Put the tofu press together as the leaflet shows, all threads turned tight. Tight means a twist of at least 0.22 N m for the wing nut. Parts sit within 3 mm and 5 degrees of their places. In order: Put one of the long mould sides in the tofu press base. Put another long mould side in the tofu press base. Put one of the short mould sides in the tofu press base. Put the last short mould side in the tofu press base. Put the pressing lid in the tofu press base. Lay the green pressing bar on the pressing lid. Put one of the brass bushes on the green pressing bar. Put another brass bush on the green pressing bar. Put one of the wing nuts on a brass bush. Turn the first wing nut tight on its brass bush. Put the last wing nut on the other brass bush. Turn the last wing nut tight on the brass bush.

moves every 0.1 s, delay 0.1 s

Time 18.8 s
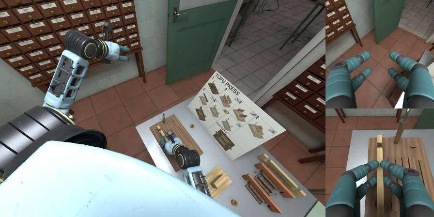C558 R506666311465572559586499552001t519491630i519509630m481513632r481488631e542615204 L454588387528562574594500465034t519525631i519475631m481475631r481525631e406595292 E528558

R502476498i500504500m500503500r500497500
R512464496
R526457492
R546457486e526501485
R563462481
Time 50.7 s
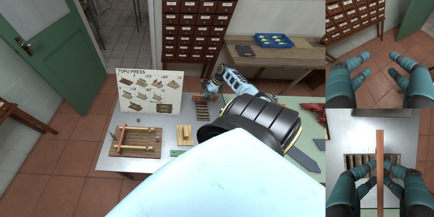C555 R570659391475597502505499600007t519489630i519512630m481512631r481489631e585587316 L344588243440562551564500577034t519525631i519475631m481475631r481525631e418596166 E458555

hold
hold
hold
B499507495
B498519486
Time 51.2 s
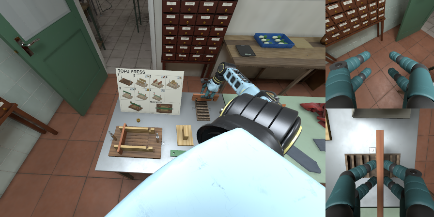C555 R570658391474597501505500600007t519489630i519512630m481512631r481489631e585586316 L344588243440562551564500577034t519525631i519475631m481475631r481525631e418596165 E458555

B496534477
B495545469
R496495494 B495554463
B495559459
B494561458
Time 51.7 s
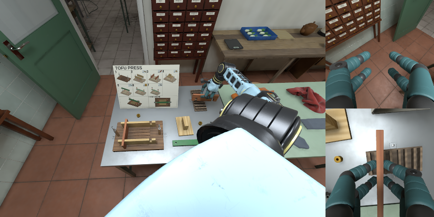C555 R570658391474597502505500600007t519489630i519512630m481512631r481489631e586587319 L343588242440562551564500577034t519525631i519475631m481475631r481525631e421596167 E458555

B494559459
B495553463
B496545468
B497534476
B498520485
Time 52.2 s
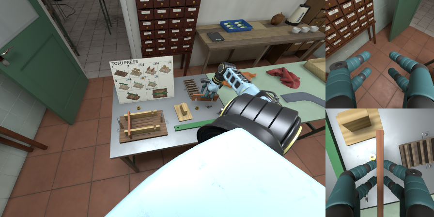C555 R571657391474597502505500600007t519489630i519512630m481512631r481489631e587587319 L344588243440562551564500577034t519525631i519475631m481475631r481525631e420596167 E458555

hold
hold
hold
hold
hold
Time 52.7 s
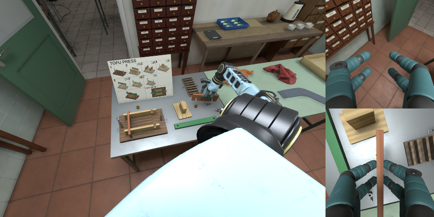C555 R570658391474597501505500600007t519489630i519512630m481512631r481489631e585587315 L343588243440562550564500577034t519525631i519475631m481475631r481525631e417596165 E458555

hold
hold
hold
hold
hold
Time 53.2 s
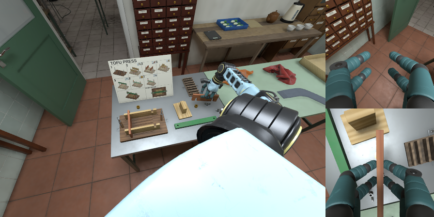C555 R570658391474597501505500600007t519489630i519512630m481512631r481489631e586587316 L344588243440562551564500577034t519525631i519475631m481475631r481525631e418596166 E458555

hold
hold
R491490495
R481481491500502500500
R465468485500505500500
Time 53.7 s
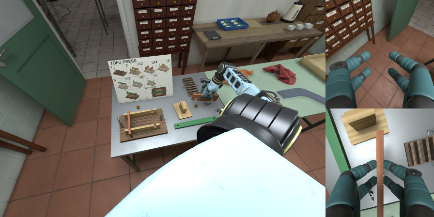C555 R569657391474597502505500600007t519489630i519512630m481512631r481489631e586587315 L344588243440562551564500577034t519525631i519475631m481475631r481525631e418596166 E458555

R452459479500509500500
R439454473500515500500
R431453470500520501500
R425456467500526501500
R422459466500531501500
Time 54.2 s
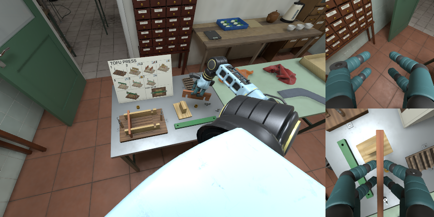C555 R551643384476597506519499598007t519489630i519512630m481512631r481489631e590587308 L344588243440562550564500577034t519525631i519475631m481475631r481525631e418596166 E458555

R420465465500536501500
R418471465500540501500
R416481465500543502500
R415491465500546502500
R417506466500547502500
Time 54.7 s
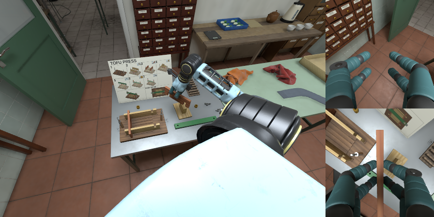C555 R516630369483597518568499573007t519489630i519512630m481512631r481489631e584593311 L344588243440562550564500577034t519525631i519475631m481475631r481525631e418596166 E458555

R421521468501546502500
R433540473501539501500
R449554478501530501500
R469556485501519501500
R485549491e486511487
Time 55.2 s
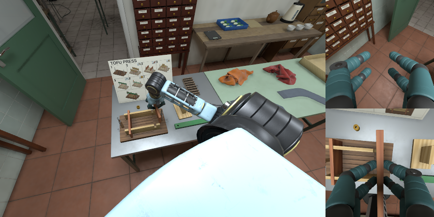C555 R489642359494597525596499526007t519489630i519512630m481512631r481489631e561605313 L344588243440562551564500577034t519525631i519475631m481475631r481525631e419596166 E458555

R495532496
R500517499
hold
hold
hold
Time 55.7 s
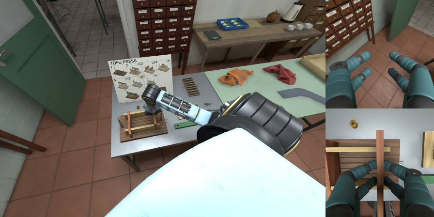C555 R486653358495597526598500521007t519489630i519512630m481512631r481489631e557608310 L344588243440562551564500577034t519525631i519475631m481475631r481525631e418596166 E458555

hold
R501501500
R501502501499500500500
R500504501499501499500
R500505501
R501506500
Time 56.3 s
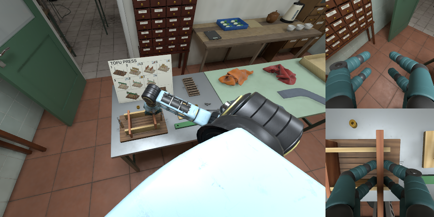C555 R486654358495597525598499521007t519489630i519512630m481512631r481489631e557608310 L344588243440562551564500577034t519525631i519475631m481475631r481525631e418596166 E458555

R501507499
R501507499
R501507499
R501507499
R501507500
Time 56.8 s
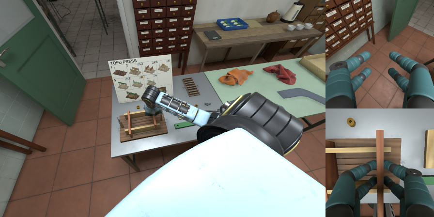C555 R486657358496597525598499520007t519489630i519512630m481512631r481489631e556609309 L344588243440562551564500577034t519525631i519475631m481475631r481525631e418596166 E458555

R501507500
R501507500
R501508499
R501507499
R501507499
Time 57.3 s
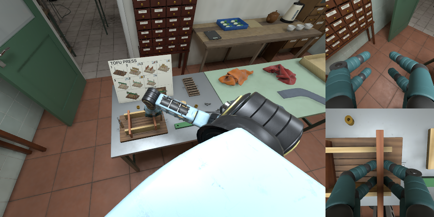C555 R486660358496597525598499520007t519489630i519512630m481512631r481489631e556609309 L344588243440562551564500577034t519525631i519475631m481475631r481525631e418596166 E458555

R501507500
R502507500
R502507500
R501507500t500508497m500483492
R501508500
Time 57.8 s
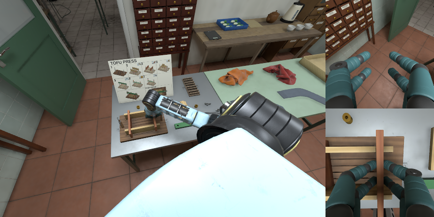C555 R486663358496597525598499520007t519489630i519512630m481512631r481489631e556610308 L344588243440562551564500577034t519525631i519475631m481475631r481525631e418596166 E458555

R501508500
R501507499
R501507499
R501507499
R501507499
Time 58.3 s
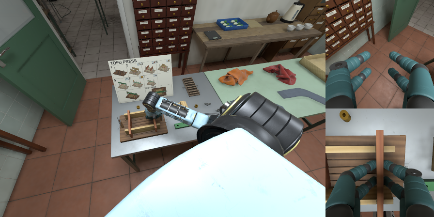C555 R486666358496597525598499520007t519489630i519512630m481512631r481489631e555610307 L344588243440562551564500577034t519525631i519475631m481475631r481525631e418596166 E458555

R501507499
R501507500
R501507500
R501506500
hold
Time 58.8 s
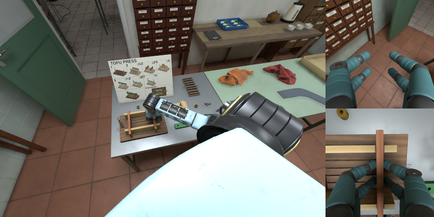C555 R486669358496597525598499520007t519489630i519512630m481512631r481489631e555610307 L344588243440562551564500577034t519525631i519475631m481475631r481525631e418596166 E458555

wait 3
Rt500504499i500493497m500492497r500508497
R501500499t500499500i500501500m500500501r500499500
R501499499t500498500i500502500m500502500r500498500
R501497500t500496500i500504500m500504500r500496500
R501489500t500493500i500507500m500507499r500492500e503497505
R501477500t500493500i500507500
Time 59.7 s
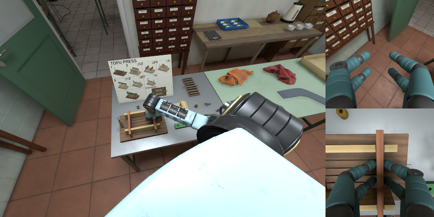C555 R486669358496597525598499520012t519486631i519514631m481514631r481486631e555610307 L344588243440562551564500577034t519525631i519475631m481475631r481525631e418596166 E458555

R501459499i500504500
R503444500m500502500
R513438505502499501500
R525441510505499501500
R544452518509498502500e543482504
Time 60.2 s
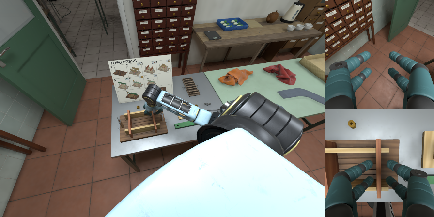C555 R488651359495596526598500521024t519480631i519520631m481520631r481479631e557608310 L344588243440562551564500577034t519525631i519475631m481475631r481525631e418596166 E458555

R560465525513498503500e559476495
R572480530516498504500e569471484
R577493532517498504500
R577507533518498504500
R574519532517497503500
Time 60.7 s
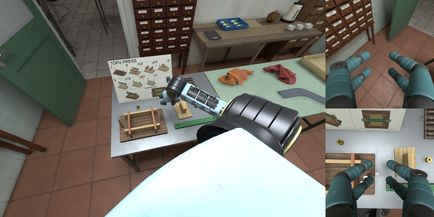C555 R512641370489590543597501523025t519480631i519520631m481520631r481479631e579600306 L344588243440562551564500577034t519525631i519475631m481475631r481525631e418596166 E458555

R567533529516498503500e532483460
R558542524514498502500
R542544516510499502500
R526540509
R512528503503500500500
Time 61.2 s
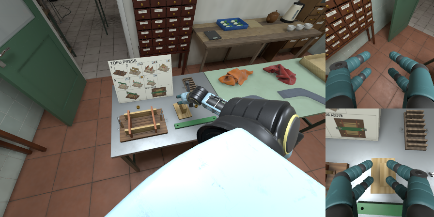C555 R535654380484580558597501526025t519480631i519520631m481520631r481479631e592594292 L344588243440562551564500577034t519525631i519475631m481475631r481525631e418596166 E458555

hold
hold
R501502499
hold
hold
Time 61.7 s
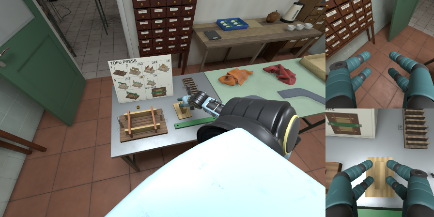C555 R536660381484579559597500526025t519480631i519520631m481520631r481479631e590595290 L344588243440562551564500577034t519525631i519475631m481475631r481525631e418596166 E458555

R501508499t500496500i500504500m500505500r500496500
R501517499
R501525499e493507501
R501529500
R501529500
R501527499
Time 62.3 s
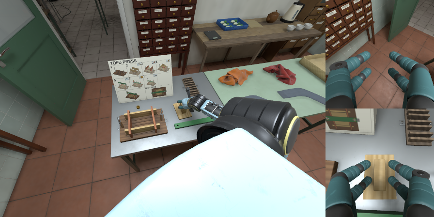C555 R537666381484579559597500526032t519476631i519524631m481525631r481476631e588598290 L344588243440562551564500577034t519525631i519475631m481475631r481525631e418596166 E458555

R501519499
hold
hold
hold
hold
